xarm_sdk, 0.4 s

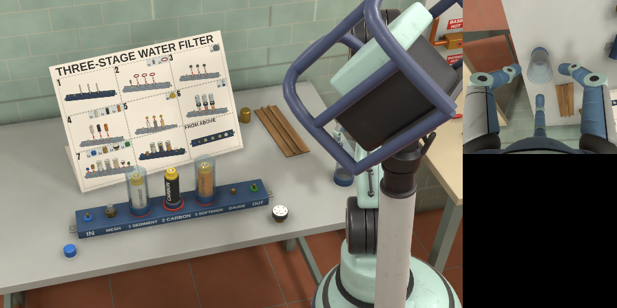R 87 -455 165, 0 1 -100, 100 -8 0, 69, tips 0 -42 147, 37 21 147, -37 22 147. Base. Camera -3 930 1266, 22 -72 -65, -95 -30 1
arm.set_servo_cartesian([86.6, -455.1, 164.7, 179.9, -0.4, 85.3])
arm.set_gripper_position(415)
arm.move_thumb(0.0, -42.5, 146.6)
arm.move_index(37.1, 20.9, 146.9)
arm.move_middle(-37.0, 21.7, 146.6)
base.move(0.0, 0.0, 0.0)

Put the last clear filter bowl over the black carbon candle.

arm.set_servo_cartesian([88.5, -456.3, 158.9, 180.1, -0.2, 85.2])
arm.set_gripper_position(417)
arm.move_thumb(0.0, -42.3, 146.6)
arm.move_index(37.4, 21.1, 147.0)
arm.move_middle(-36.8, 21.4, 146.5)
